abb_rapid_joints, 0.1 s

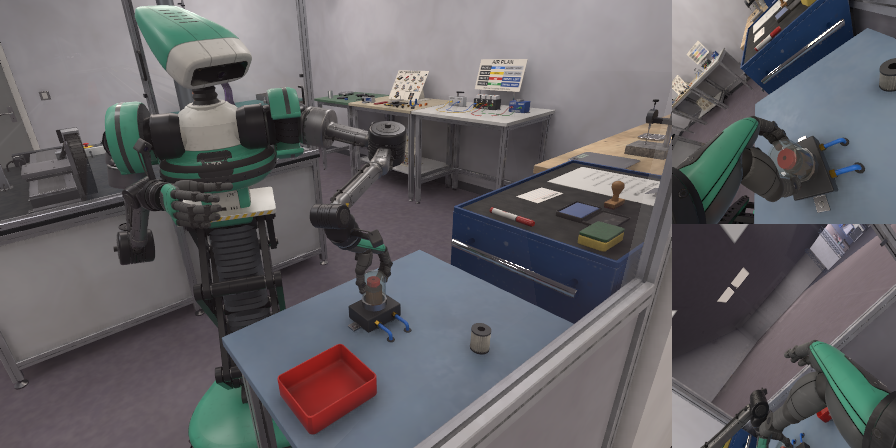R joints 7 10 -20 137 33 -47 73, 420 37 353, 16 99 -4, 98 -15 8, 96, tips 15 -12 123, 21 106 124, 4 106 125, -13 107 122, -28 104 102. L joints 80 54 -91 96 73 -115 166, 425 332 97, 1 -2 -100, 55 -83 2, 51, tips 15 -13 125, 24 -80 125, 6 -78 125, -10 -43 56, -22 -42 51. Torso joints 331. Base. Camera 1204 127 611, -90 15 -41, 20 98 -7
T_ROB_R: MoveAbsJ [7.2,9.8,-20.0,137.1,33.5,-47.2,72.8], vmax, fine, tool0;
T_ROB_R: g_MoveTo 96.0;
T_ROB_R: Set_thumb [14.9,-12.1,123.1];
T_ROB_R: Set_index [21.1,105.7,124.2];
T_ROB_R: Set_middle [4.0,106.3,125.3];
T_ROB_R: Set_ring [-12.5,106.7,121.6];
T_ROB_R: Set_little [-28.1,104.4,102.2];
T_ROB_L: MoveAbsJ [79.7,53.7,-91.0,96.3,72.8,-114.6,165.9], vmax, fine, tool0;
T_ROB_L: g_MoveTo 50.9;
T_ROB_L: Set_thumb [15.2,-12.9,124.6];
T_ROB_L: Set_index [24.1,-79.6,125.3];
T_ROB_L: Set_middle [6.5,-78.0,125.3];
T_ROB_L: Set_ring [-10.3,-43.0,55.6];
T_ROB_L: Set_little [-22.0,-41.7,50.6];
Set_torso [330.8];
Set_base [0.0,0.0,0.0];

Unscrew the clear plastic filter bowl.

T_ROB_R: MoveAbsJ [7.2,9.8,-20.1,137.2,33.4,-47.2,72.9], vmax, fine, tool0;
T_ROB_R: Set_thumb [14.9,-12.0,123.1];
T_ROB_L: MoveAbsJ [80.3,55.6,-92.5,100.9,68.1,-112.8,158.5], vmax, fine, tool0;
T_ROB_L: g_MoveTo 53.3;
T_ROB_L: Set_thumb [15.3,-11.9,124.6];
T_ROB_L: Set_index [24.0,-81.0,125.3];
T_ROB_L: Set_middle [6.4,-79.4,125.2];
T_ROB_L: Set_ring [-10.6,-42.4,56.1];
T_ROB_L: Set_little [-21.3,-40.8,51.5];
Set_base [-0.1,0.0,0.0];
